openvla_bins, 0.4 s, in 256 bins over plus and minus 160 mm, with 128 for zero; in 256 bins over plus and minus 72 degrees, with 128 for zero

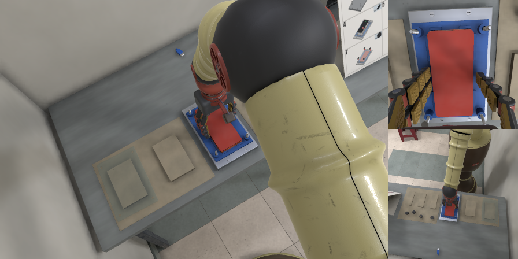R 70 -20 951, 13 43 89, 87 -48 11, 79. Base. Camera 900, -13 -42 -90

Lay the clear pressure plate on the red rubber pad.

118 124 108 128 128 128 231 128 128 128
